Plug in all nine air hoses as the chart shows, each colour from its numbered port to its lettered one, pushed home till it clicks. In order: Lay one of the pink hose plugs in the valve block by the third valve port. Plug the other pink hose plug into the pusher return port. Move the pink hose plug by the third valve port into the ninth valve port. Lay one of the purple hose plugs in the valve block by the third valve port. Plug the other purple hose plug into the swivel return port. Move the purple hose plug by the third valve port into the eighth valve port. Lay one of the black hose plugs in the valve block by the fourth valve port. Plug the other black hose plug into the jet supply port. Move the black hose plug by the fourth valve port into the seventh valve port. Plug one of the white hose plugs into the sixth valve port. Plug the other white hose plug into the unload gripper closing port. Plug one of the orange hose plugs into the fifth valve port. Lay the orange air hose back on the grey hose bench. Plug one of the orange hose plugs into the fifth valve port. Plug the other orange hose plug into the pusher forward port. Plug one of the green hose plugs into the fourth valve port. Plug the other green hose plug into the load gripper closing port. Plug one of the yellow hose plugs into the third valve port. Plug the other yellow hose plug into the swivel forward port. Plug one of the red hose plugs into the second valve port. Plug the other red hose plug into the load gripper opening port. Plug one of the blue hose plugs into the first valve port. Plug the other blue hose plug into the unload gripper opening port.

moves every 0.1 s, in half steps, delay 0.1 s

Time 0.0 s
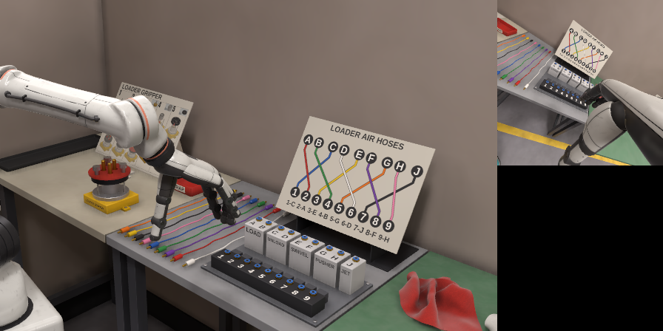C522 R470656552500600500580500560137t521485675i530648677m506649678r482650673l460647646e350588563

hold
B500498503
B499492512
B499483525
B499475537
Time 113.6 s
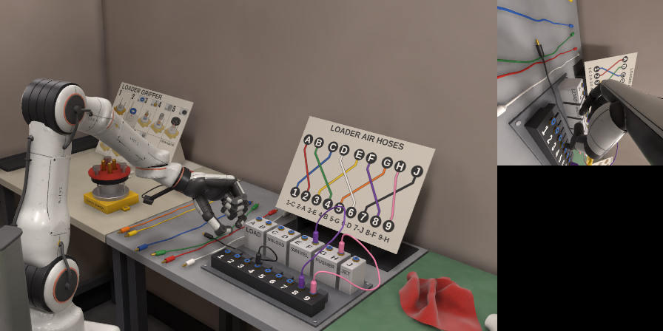C522 R494697628554574460561499580008t524546655i525588657m508561605r486557594l469556584e406590546

R471492558530504538500
R475494554530502536500
R475498554530502536500
R477500552530504534500
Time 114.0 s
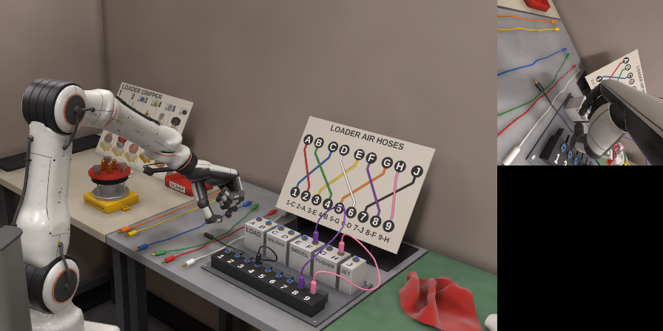C522 R487697641531592476563499578008t524546655i525588657m508561605r486557594l469556584e407590546

R477506552528504534500
R477514550526504532500
R479524546524504530500
R481536540524502528500
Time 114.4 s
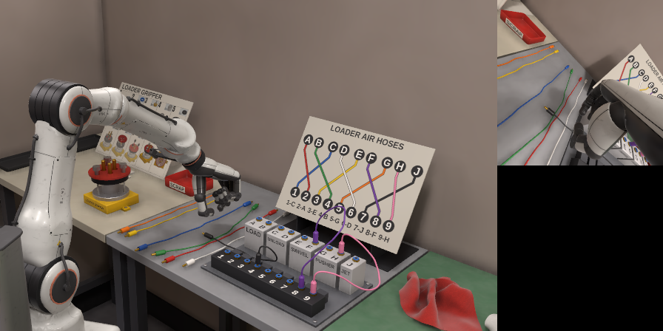C522 R480700654508600494565500576008t524546655i525588657m508561605r486557594l469556584e410592550

R486546530522502526500
R492550518518504520500
R496552510516504516500
R498552504512502512500
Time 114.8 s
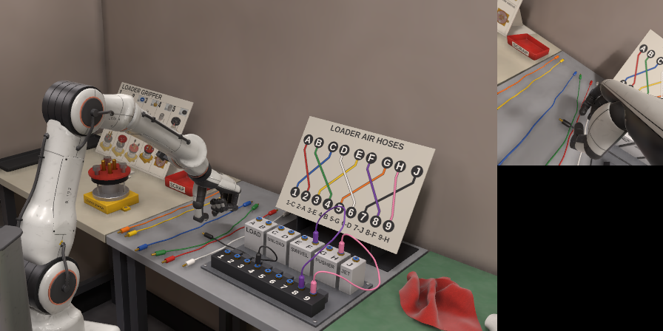C522 R476710661491599508566500575008t524546655i525588657m508561605r486557594l469556584e415594555

R500550500508502510500
R500548498
R500538498
hold
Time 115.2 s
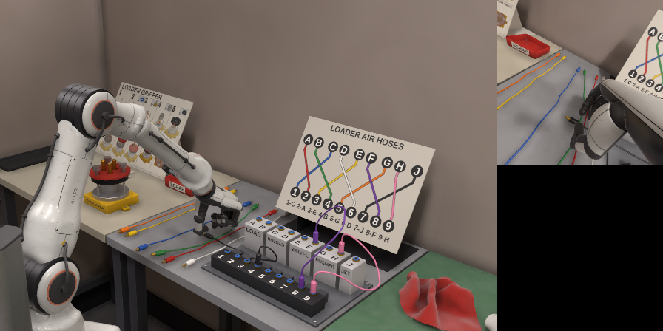C522 R476720662485598512567501575008t524546655i525588657m508561605r486557594l469556584e419597559

R498502498
hold
hold
R500502498500498500500
